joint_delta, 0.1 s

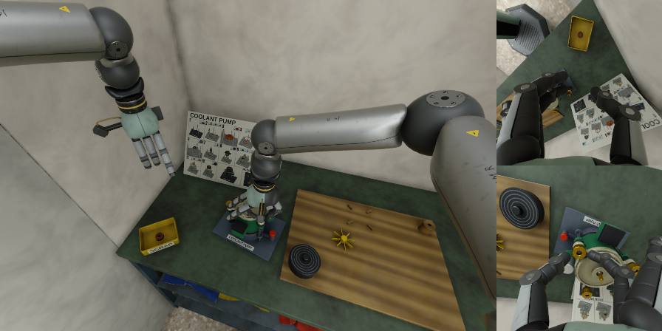R joints 95 16 -111 94 -70 4 82, 514 -48 1033, 0 1 -100, 7 100 1, 26, tips 0 -23 145, 23 100 131, 0 21 146, -23 100 131. L joints 125 32 -127 89 -74 29 -9, 588 250 1225, 0 0 -100, 87 49 0, 35, tips 0 27 145, 23 -26 146, 0 -26 146, -23 -103 129. Torso joints 906. Base. Head -1 45. Camera 138 0 1635, 70 -1 -71, -2 -100 0

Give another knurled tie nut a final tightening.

R514494481505515512339503t500499500i500502498m500501500r500502498 L500500500501500500500500t500500500i500500500m500500500r500500500 B500500500
